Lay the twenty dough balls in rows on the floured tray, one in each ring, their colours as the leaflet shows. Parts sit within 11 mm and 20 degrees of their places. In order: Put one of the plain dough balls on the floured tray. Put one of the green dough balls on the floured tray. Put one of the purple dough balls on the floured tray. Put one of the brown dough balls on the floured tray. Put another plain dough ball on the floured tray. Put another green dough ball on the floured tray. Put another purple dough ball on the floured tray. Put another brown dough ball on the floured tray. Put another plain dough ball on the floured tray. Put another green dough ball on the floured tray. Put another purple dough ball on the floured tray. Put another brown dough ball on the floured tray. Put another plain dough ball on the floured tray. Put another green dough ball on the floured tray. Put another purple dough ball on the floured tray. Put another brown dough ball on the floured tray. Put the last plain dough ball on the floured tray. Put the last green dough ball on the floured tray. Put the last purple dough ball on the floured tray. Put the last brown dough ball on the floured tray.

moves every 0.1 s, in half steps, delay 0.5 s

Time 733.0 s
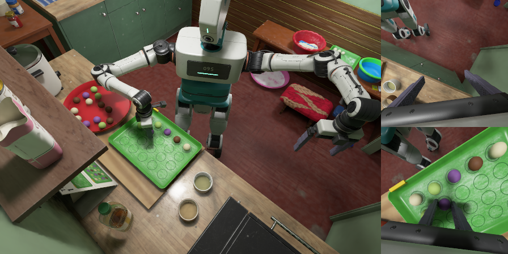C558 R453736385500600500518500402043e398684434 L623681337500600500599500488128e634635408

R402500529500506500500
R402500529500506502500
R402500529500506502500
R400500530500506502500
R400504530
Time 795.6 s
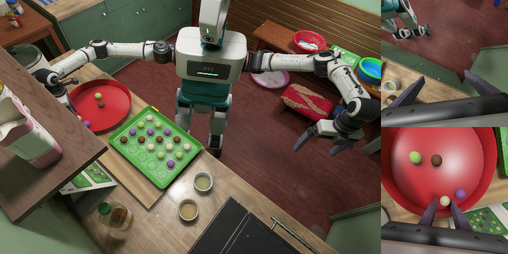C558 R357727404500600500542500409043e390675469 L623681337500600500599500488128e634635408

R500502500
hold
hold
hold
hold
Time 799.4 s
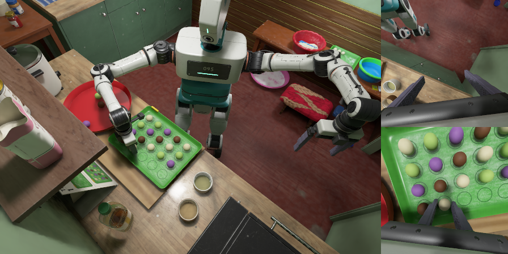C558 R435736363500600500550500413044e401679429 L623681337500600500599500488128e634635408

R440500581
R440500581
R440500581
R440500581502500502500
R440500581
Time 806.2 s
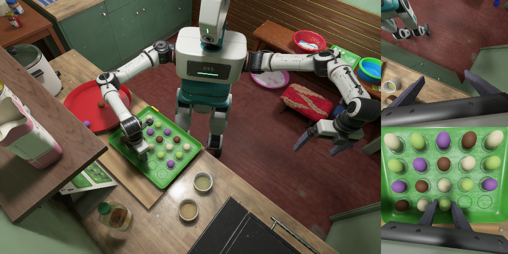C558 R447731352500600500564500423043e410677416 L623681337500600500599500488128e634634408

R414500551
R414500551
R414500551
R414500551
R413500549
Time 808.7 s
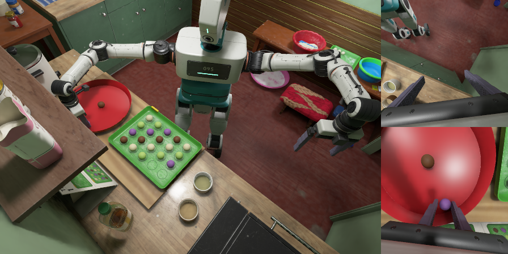C558 R370734396499600500564501423035e390676468 L623681337500600500599500488128e634634408

hold
R500468500
R506434496
R534428477
R567444459e501490460 Le500500498
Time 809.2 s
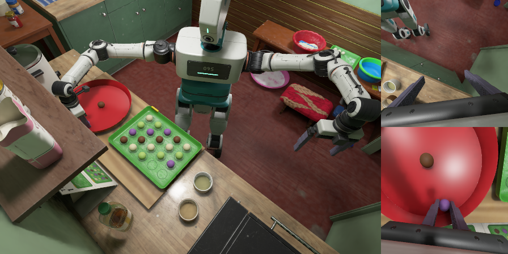C558 R370736396500600500564500423033e390677468 L623681337500600500599500488128e634634408

R586468447
R592486443
R594498443
R594500443
R594500443
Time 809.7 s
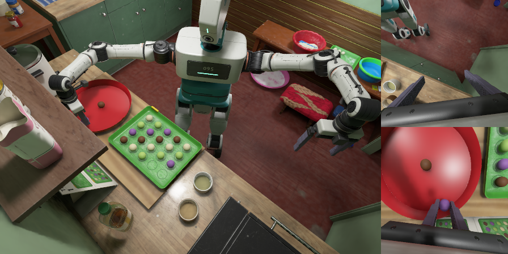C558 R378723392500600500564500423032e390675463 L623681337500600500599500488128e634634408

R594500441
R594502441500500500500
R592502443
R592500443
R594498443
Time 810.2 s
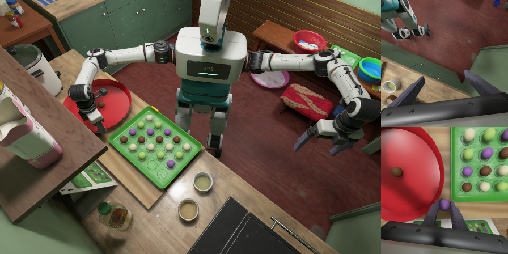C558 R401721378500600500564500423032e392675451 L623681337500600500599500488128e634635408

R594500443e547488428
R594502443e549474434 Le502506498
R594504443e555478436
R590510443
R582534448
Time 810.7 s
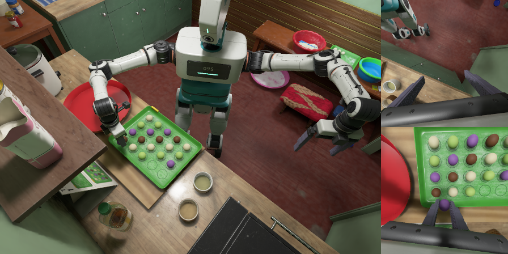C558 R429721360499600501564501423032e402675426 L623681337500600500599500488128e634634408

R569560457
R540566475
R515556491498500498511
R502534498
hold
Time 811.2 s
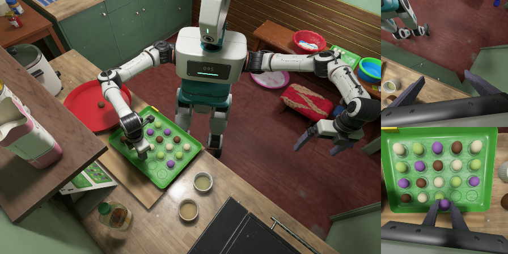C558 R452723346499600501564501423032e415672411 L623681337500600500599500488128e634635408

hold
hold
hold
R500464502
R494432506
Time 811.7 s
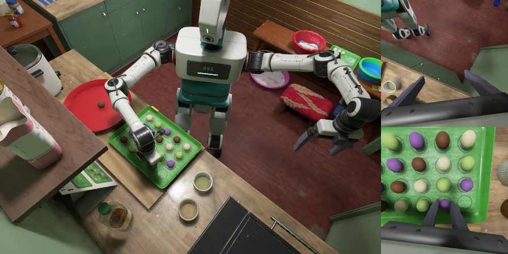C558 R460736342500600500564500423043e422678405 L623681337500600500599500488128e634635408

R474434528
R448458556
R433480573
R430494579
R430500579
R430502579
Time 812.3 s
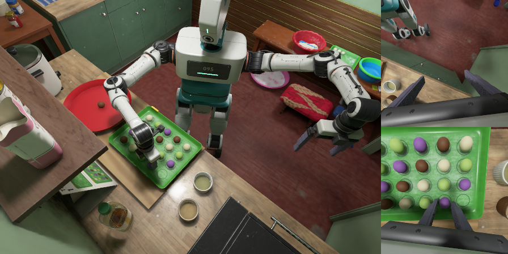C558 R460729342500600500564500423043e422674406 L623681337500600500599500488128e634635408

R430502579
R430500579
R430500579
R430500579
R430500579
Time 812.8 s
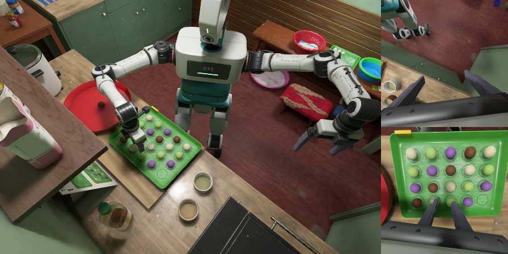C558 R443723361500600499564499423043e404674423 L623681337500600500599500488128e634635408

R430500579
R430500579
R430500577
R430500577
R430500579
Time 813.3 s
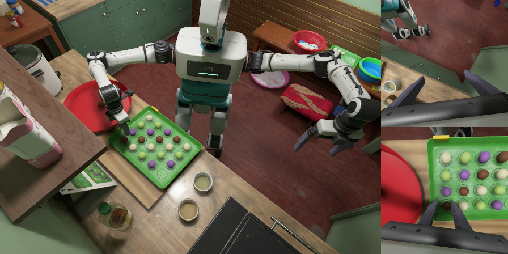C558 R423723382500600499564499423043e392675448 L623681337500600500599500488128e634635408

R430500579
R430500577e516504577
R430502577e519508567
R433506573e521506563
R456516549
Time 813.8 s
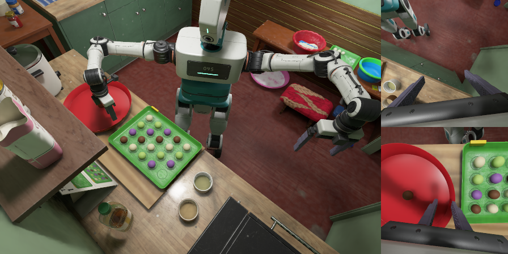C558 R402723406500600499564499423043e391675481 L623681337500600500599500488128e634635408

R482522521
R494516504502500502500
hold
hold
hold
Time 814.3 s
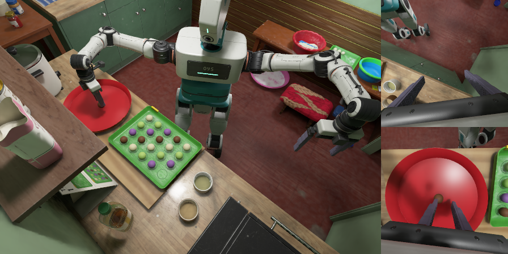C558 R384724425501600499564499423043e395675497 L623681337500600500599500488128e634635408

R502528500
R502552502500500500489
R502546502
R500526500
R500510500
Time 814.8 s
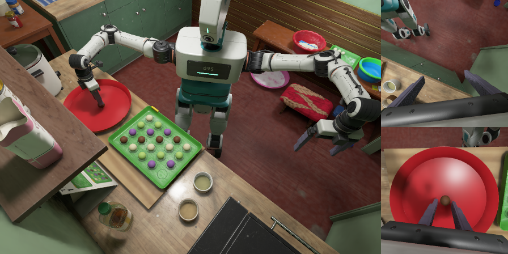C558 R382727428500600500564500423043e396675500 L623681337500600500599500488128e634635408

hold
hold
hold
hold
hold
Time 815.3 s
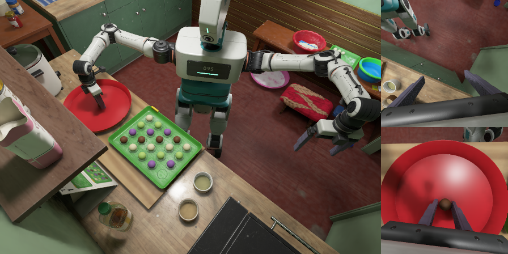C558 R382736428500600500564500423043e397675501 L623681337500600500599500488128e634635408

R500466500
R504432496e493508486
R526430470
R550446444500498500500
R565468429
R569488425
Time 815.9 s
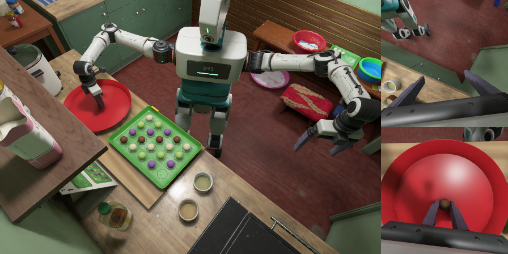C558 R382733428500600500564500423033e397675501 L623681337500600500599500488128e634635408

R571498425500498500500
R571500425
R571500425500496498500
R571500425
R571500425
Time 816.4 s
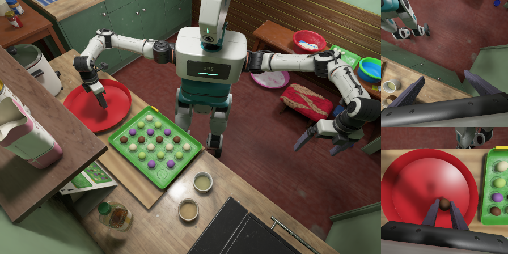C558 R393721416500600500565500424033e393675490 L623681337500600500599500488128e634635408

R569500425498498500500
R568500423e517496408
R570500423498496500500e523494408
R571500425e531494407
R571500425e536494413
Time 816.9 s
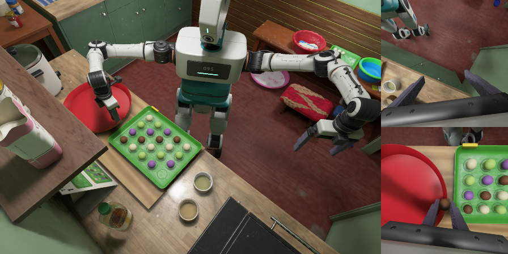C558 R413721395500600501567501425033e390675465 L623681337500600500599500488128e634635408

R569500425498498498500
R569500425
R571500425500498500500
R570500423498496500500
R570500423
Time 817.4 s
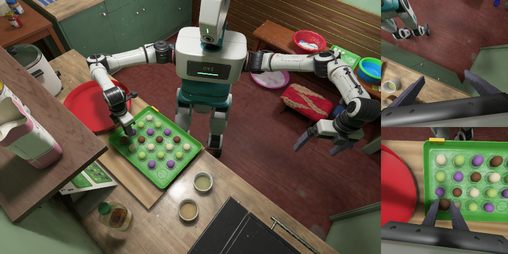C558 R432721374499600501568501427033e396674439 L623682337500600500599500488128e634635408

R569500425498498500500
R569504425498498500500
R569512425498498500500
R561536431
R550558442
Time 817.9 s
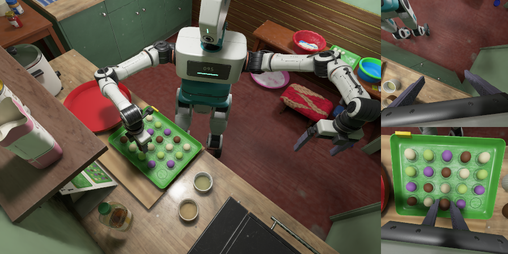C558 R454721351500600501570501428033e414672412 L623681337500600500599500488128e634635408

R530564466
R511556487498500500510
R500534498
hold
hold
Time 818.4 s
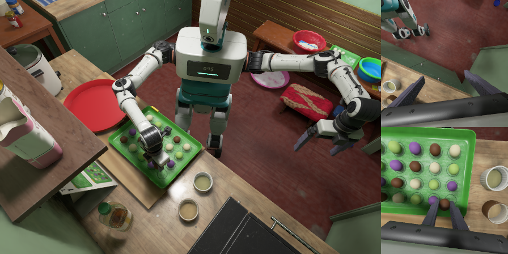C558 R470727334500600501571501429033e433672399 L623681337500600500599500488128e634635408

hold
hold
hold
hold
R500466500
